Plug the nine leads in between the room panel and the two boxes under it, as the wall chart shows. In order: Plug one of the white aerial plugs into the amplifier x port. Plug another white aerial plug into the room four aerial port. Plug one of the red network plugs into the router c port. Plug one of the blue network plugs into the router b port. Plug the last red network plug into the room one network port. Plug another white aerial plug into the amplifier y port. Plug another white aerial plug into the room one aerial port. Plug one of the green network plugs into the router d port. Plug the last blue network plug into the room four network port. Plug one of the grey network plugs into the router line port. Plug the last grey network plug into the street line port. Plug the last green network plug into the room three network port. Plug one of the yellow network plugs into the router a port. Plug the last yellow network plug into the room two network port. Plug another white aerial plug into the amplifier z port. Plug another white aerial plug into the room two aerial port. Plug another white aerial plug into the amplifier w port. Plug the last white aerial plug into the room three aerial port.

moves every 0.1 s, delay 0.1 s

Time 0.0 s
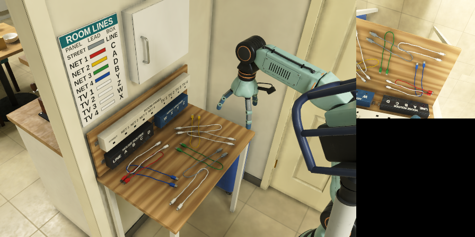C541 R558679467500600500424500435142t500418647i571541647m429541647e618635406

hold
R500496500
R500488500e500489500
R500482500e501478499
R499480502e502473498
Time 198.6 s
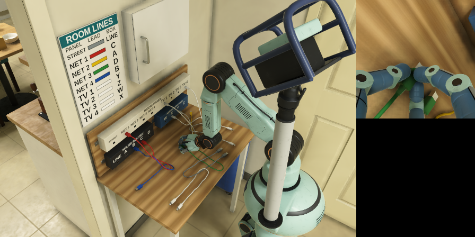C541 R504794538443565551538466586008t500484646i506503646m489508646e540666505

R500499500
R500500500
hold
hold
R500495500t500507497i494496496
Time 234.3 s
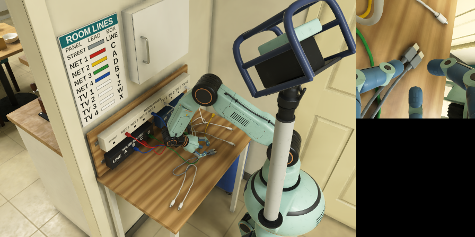C541 R533788526569564533565465432033t500475647i521512647m479512647e528671490

R501500501499500501500t500501500i498499500m501500500
R503502505496499506500t500504498i494497497m505497498
R506504509492497512500t500501500i499500500m501500500
R508505511490496516500t500501500m501500500
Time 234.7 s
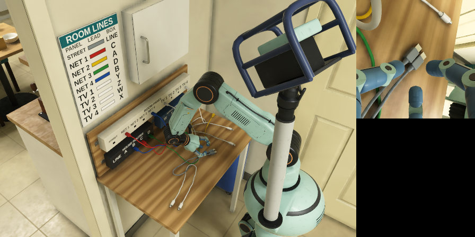C541 R534789528564570531568467435028t500477646i518510646m481511646e530669491

R508505511490496516500i502501501
R507505511491497516500
R506506511491497515500
R504508507494498509500
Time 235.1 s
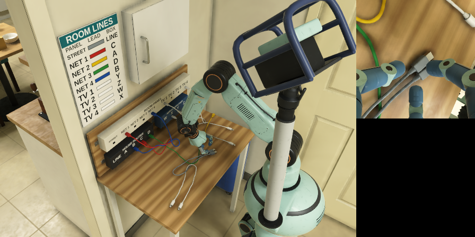C541 R537792532544587523578475443029t500477646i520511647m481512646e540660497

R502511502
R500511500500500501500
R499508500
R500506500
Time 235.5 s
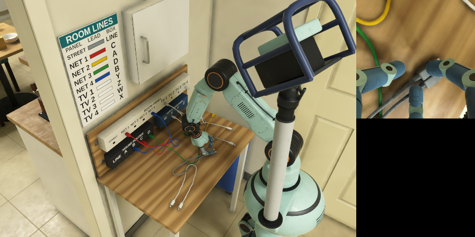C541 R537796533539590520580478445029t500477646i520511647m481512646e542660500

R500505500
hold
hold
Rm499499501
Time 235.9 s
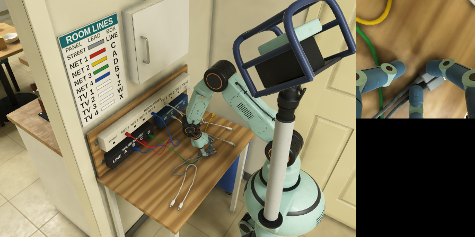C541 R537798533539590520580478445029t500477646i520511647m481512646e541661501

hold
Rt500494500i505503500m493503501
R501501498t500482500i515509500m481510500
R502502497m478512499
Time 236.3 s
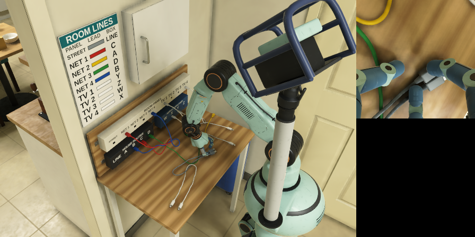C541 R537798533539590520580478445034t500475646i522512647m479512647e541661501

R504501496t500487500m479511499
R505501496t500490501m483508499
R509502497t500492501i502501500
R513502498t500494501m490504500
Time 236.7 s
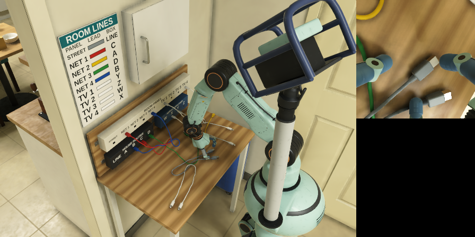C541 R539798532539590520580478445066t500460646i534520647m462523645e541660500

R517502500t500498501i499499500m494502501
R517502501t500508499i492495498m508496501
R513502500t500517497i482490495m520490498
R509502499t500524493i474485489m530484493
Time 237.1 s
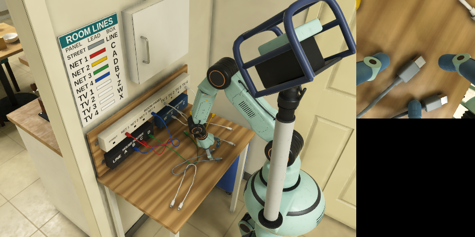C541 R545797531538590520580478445064t500461646i531518646m461522645e544658501

R506500499t500496501i507504502m501500502
R505499499t500488503i515509504m491505503
R506499500
R506499500m491505502
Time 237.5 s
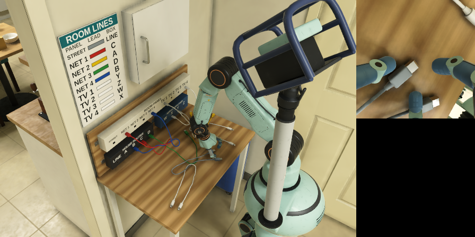C541 R548797531539590520580478445055t500463646i530517646m470517646e545658502

R503496500m495503501
R498492500501500499500m496503501
R489490495504500493500m499501500
R481490490508500487500m501500500
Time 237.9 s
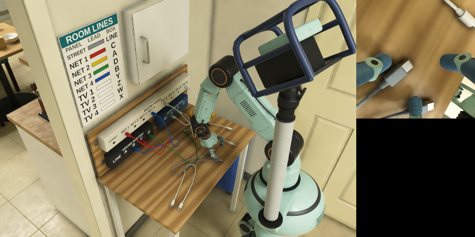C541 R548795531540589521580477444066t500460647i535520646m463521647e546657501

R476491487510500485500
R475491487510500484500
R476490487510501484500
R478491488510501486500
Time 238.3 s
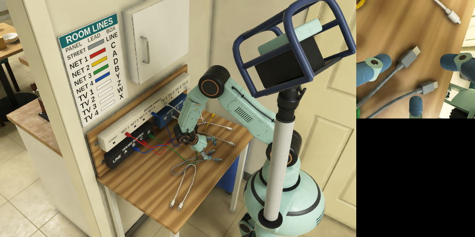C541 R539790526559574533574468440065t500460647i535520646m464521647e535663492

R486495492507500491500
hold
hold
hold
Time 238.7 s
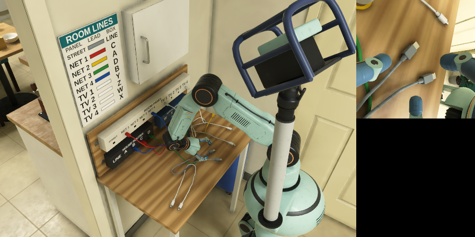C541 R534788523566564539570465437065t500460647i535520646m464521647e528669487

hold
hold
Rt500512500i490494500m511493500
hold
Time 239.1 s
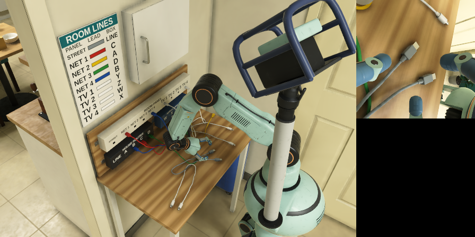C541 R534788523566564538570465437062t500462647i533520646m466520647e528669487

Rt500513499i490494500m511493499
Rt500506500i490494500m507496499
Rt500505500i496498500m505497500
Rt500504500i496497500m504498500
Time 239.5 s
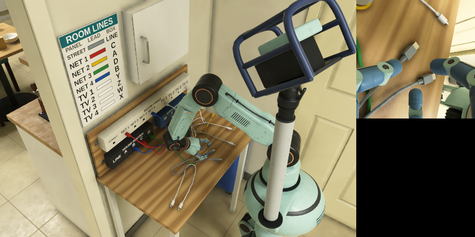C541 R534788523566564538570465437036t500474647i522513647m477513646e528669487

Rt500501500i499499500m501499500
Rt500506498i491495497m508496497
Rt500501500i499500500m501499500
Rt500506498i493496497m508496497
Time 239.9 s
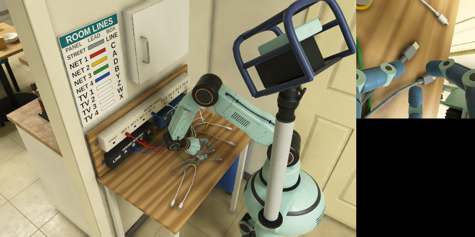C541 R534788523566564538570465437025t500479646i517510645m482510645e528669487

R504503504t500498501i502501501m498501501
R512508510500498500500t500499501i502501501m499501501
R518511515500497499500
R519511515500497500500
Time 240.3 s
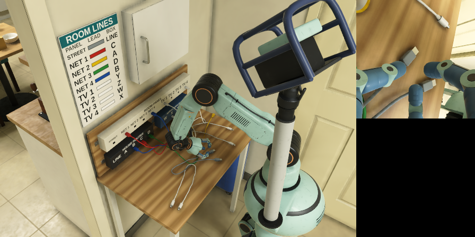C541 R538790526566564540571465439026t500478646i518510646m482511646e528670489

R516513512500498500500
R510514508
R505513504
R502510501
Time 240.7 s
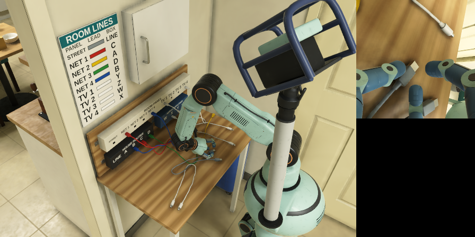C541 R543796531565564541572465440028t500478647i519511646m481511647e529673494

R500507500
R500504500
R500503500
hold
Rm498499500
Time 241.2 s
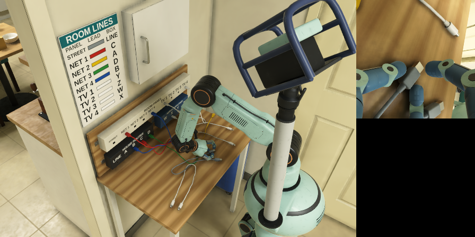C541 R544798531565564541572465440027t500479646i519511646m483512646e528675495

hold
Rt500498501m497498501
Rt500504500i496498500m502496500
hold
Rt500504500m503496500
Rt500504500i496497500m502497500
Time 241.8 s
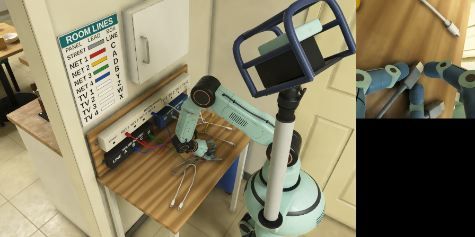C541 R544799531565564541572465440020t500483646i516509646m485510646e528676495

Rt500504501i496498500m502497501
Rt500499500i496498500m498500500
Rt500498500i496498500
Ri496497500
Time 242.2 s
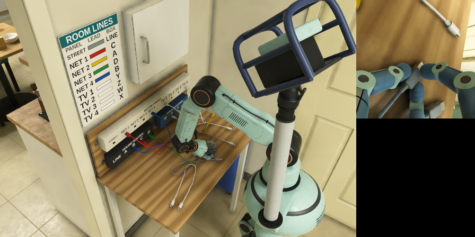C541 R544799531565564541572465440015t500485647i512507647m486510646e528676495

Ri496497500
Ri496497500
Ri495497500
Ri495498500
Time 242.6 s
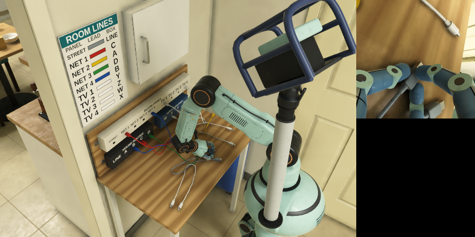C541 R544799531565564541572465440012t500484646i507504647m486510646e528676495

Ri495497500
Rt500502499i496498497m502497499
Rt500506498i492496495m506495498
Ri492496494
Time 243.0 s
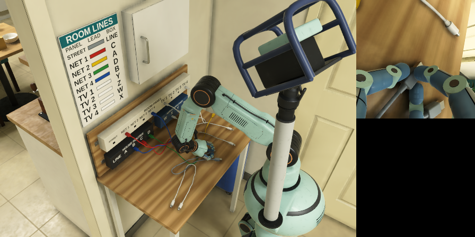C541 R544799531565564541572465440011t500484646i506503648m485509646e528676495

R500500500
R499498500t500505498i491495494m506496497
R499495500t500506497i491495494m507495496
R500493501t500507497i491495495m508494496
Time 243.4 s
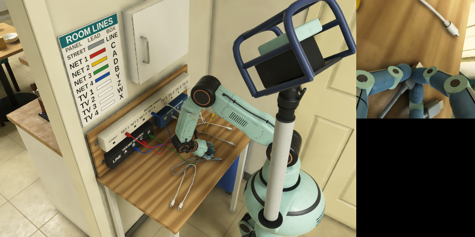C541 R543798531565564541572465440007t500485646i503502645m486509646e528675495

R500490501i494497497
R500488500t500506497
R500489499
hold
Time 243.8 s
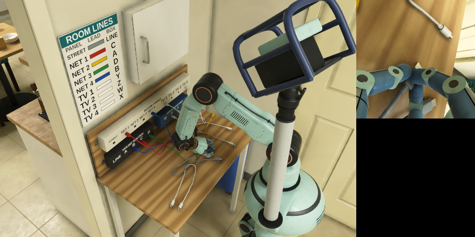C541 R543794531565564541572465440006t500486646i502501645m486509646e529672494

hold
hold
hold
R499491499
R498481498
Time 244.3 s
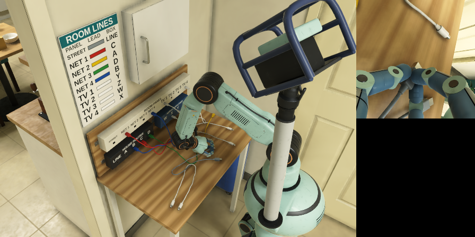C541 R543793531565564541572465440006t500485646i502501645m486508646e530670493

R497471496500498499500
R495464494500495499500
R492457491501492499500
R490451488501489498500
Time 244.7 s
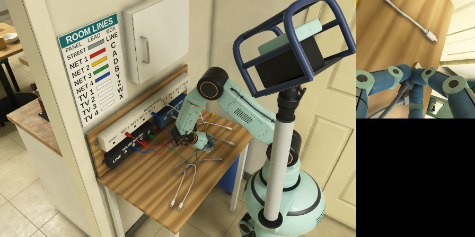C541 R541779529563563545575465444006t500485646i502501645m486508646e537657487

R488452485501487497500t500507497m508494495
R484453482502485497500t500508496i493496495m510493494
R481457480502483497500t500509495i492495494m511492493
R479460478502483497500t500510495m512492493
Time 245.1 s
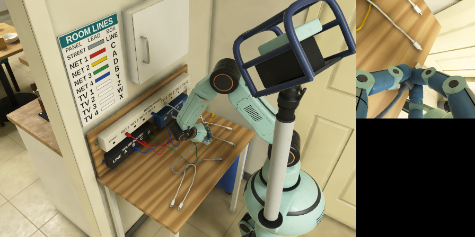C541 R535758522554560559584463461006t500486646i502501645m487508646e546644474

R477466477502483498500
R475470475502482498500m511492493
R473474474503482497500
R473478475503482498500t500508496i493496496m510493494
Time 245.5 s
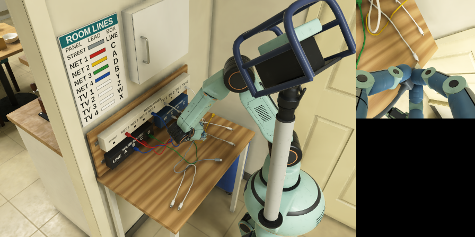C541 R524743512537557573591461484005t500486646i502501644m487508646e553637464

R473479474503482498500t500509496i492495495m511492493
R475479474503482499500
R474479475503482499500
R475480476503482499500
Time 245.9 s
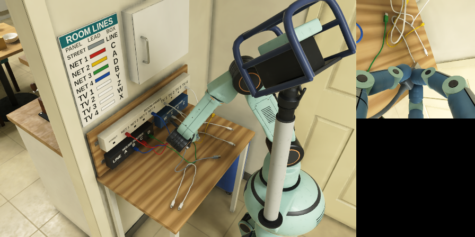C541 R511733501517553583591459507005t500486646i502501645m487508645e558634458

R474480476503482499500i494496496m510493494
R475480476502483500500t499508496i495497497m508493495
R477482478502484500500t499507497i497498498m507494496
R480484480502486500500t499507497
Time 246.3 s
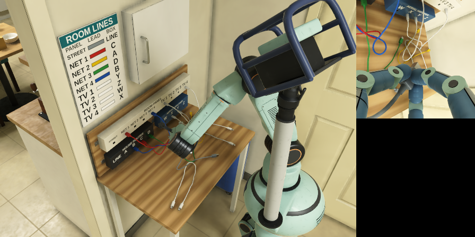C541 R500724490495549587586458529006t500486646i502501645m487508646e562631454

R481484481502487500500t499507497
R481484482502487500500
R481485482502487501500
R480484482502488501500
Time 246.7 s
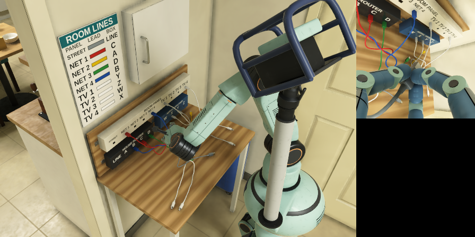C541 R490717482478546586578456544006t500485646i502501645m486508646e566630452

R479483481502488500500
R479483481502487501500
R478482481502487501500
R478480480502488501500
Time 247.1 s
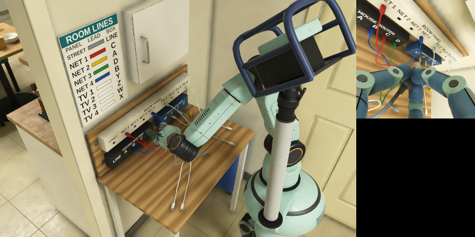C541 R482711475464544582571456555006t500485646i502501645m486508646e568629451

R478479480502489501500
R477479481502489501500
R477479482501489501500
R478478482501490501500
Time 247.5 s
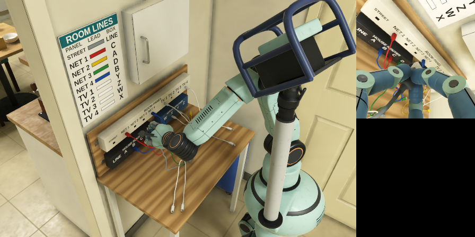C541 R472702466450541576561454565006t500485646i502501645m486508646e569629451

R480479484501492501500
R482482486501494501500
R485484489501496501500
R487486491500497500500
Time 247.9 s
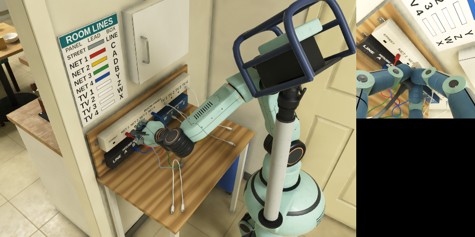C541 R462692458440539570553454571006t500485646i502501645m486508646e569629450

R489488492500498500500
R491490494
R495494496
R498498499t499507496i498498498m508494495
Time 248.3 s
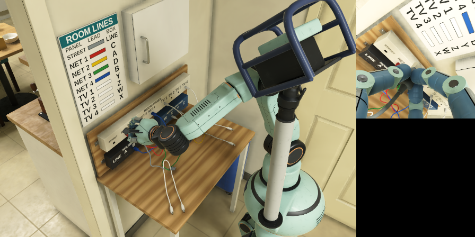C541 R458687455439539568551454572006t500485646i502501645m486508646e568629449

hold
hold
hold
hold
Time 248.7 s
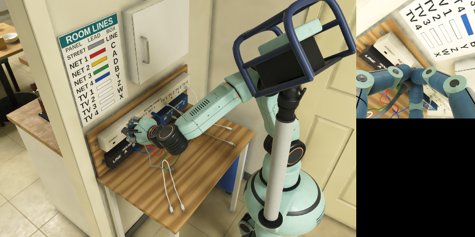C541 R457687455438539568551454573006t500486645i503501645m487508646e568629449

hold
hold
hold
hold
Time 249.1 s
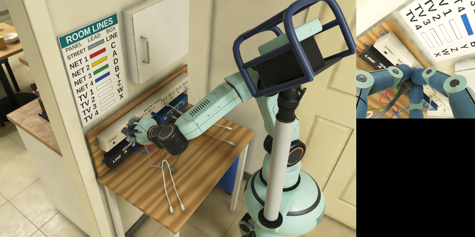C541 R457687455438539568551454573006t500486645i503501645m487508646e568629449

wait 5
Rt499507497i498499499m508492495
hold
hold
hold
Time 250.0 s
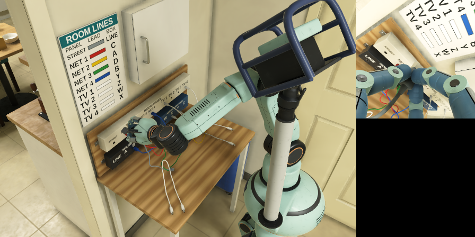C541 R457687455438539568551454573006t500486645i503501645m487508645e568629449

hold
hold
R500496501501500501500
R500491502
R501486503502500502500
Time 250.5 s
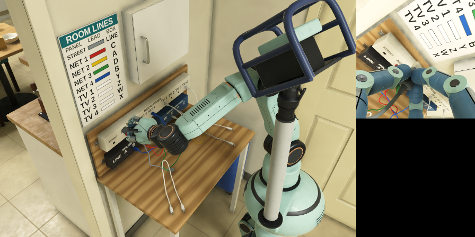C541 R457685455438538569551454572006t500485646i503501645m487508646e568629449

R501483505503500503500
R501480506504499503500
R501476508504499504500
R502475509504500504500
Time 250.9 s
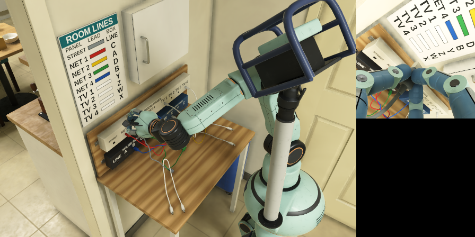C541 R457676458436531570553452570006t500485646i503501645m487508645e572628451

R502477509504500504500
R502477510504500504500
R503477511503500503500
R503477511503500503500
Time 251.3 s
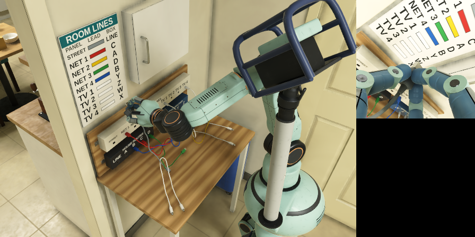C541 R458666462434524571556452568006t500485646i503501645m487508646e576626453

R503478512503500503500
R503482510503501503500
R502487508t499509496i496498498m510491494
R501494504501500501500t499510495i494497497m511491493
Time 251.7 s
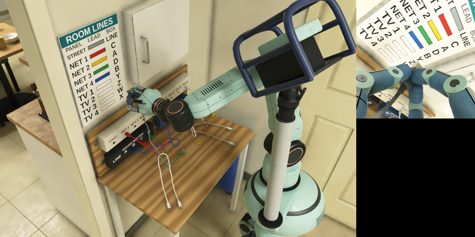C541 R459658466434519572558451566006t500485646i503501645m487508645e578625455

Rt499511495
Rt499510495m512490492
Rt499510495
hold
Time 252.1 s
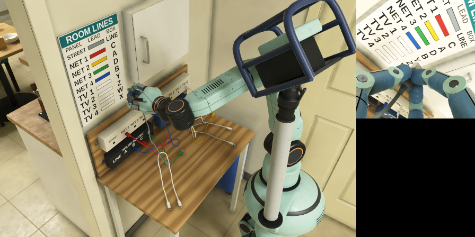C541 R460657467434518572558451565005t500486645i502501645m487508645e579625455

hold
hold
hold
hold
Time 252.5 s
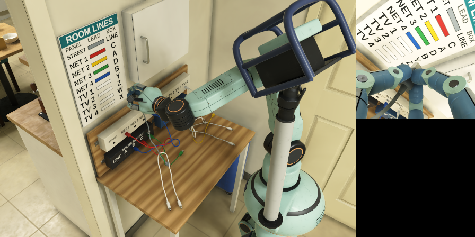C541 R460657467434518572558451565005t500486645i502501645m487508645e579625455

hold
hold
hold
hold
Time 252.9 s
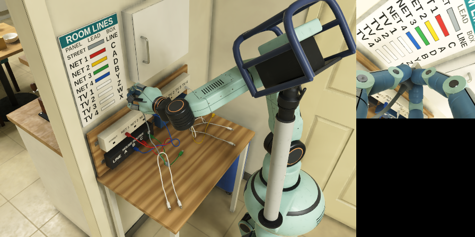C541 R460657467434518572558451565005t500486645i502501645m487508645e579625455

hold
hold
hold
hold
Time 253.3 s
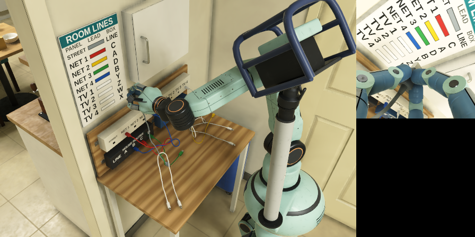C541 R460657467434518572558451565005t500486645i502501645m487508645e579625455

hold
hold
Rt499510495i496497498
hold
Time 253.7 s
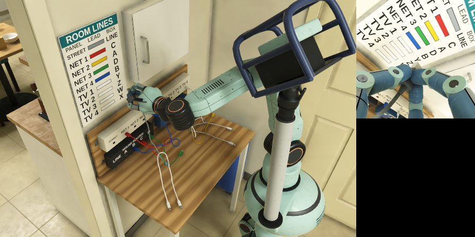C541 R460657467434518572558451565005t500486645i502501645m487508645e579625455

Rt499511495
Rt499511495
Rt499511495i496497497
Rt499511494
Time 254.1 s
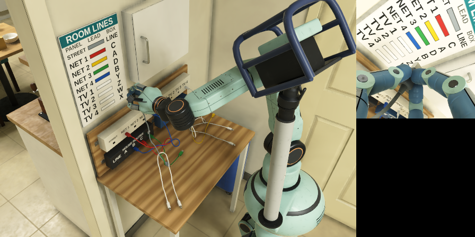C541 R460657467434518572558451565005t500486646i502501645m487508645e579625455

Rt499511494
Rt499511494
Rt499510495
hold
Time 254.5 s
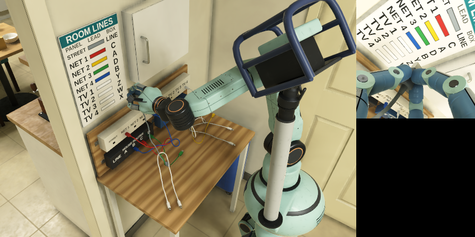C541 R460657467434518572558451565005t500486645i502501645m487508645e579625455

hold
hold
hold
hold
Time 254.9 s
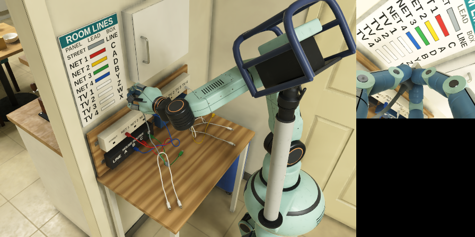C541 R460657467434518572558451565005t500486646i502501645m487508645e579625455

hold
hold
hold
hold
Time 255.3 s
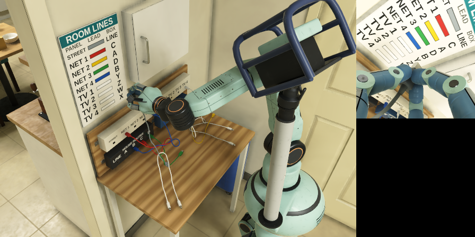C541 R460657467434518572558451565005t500486646i502501645m487508645e579625455

hold
hold
hold
Rt499510495i496497498
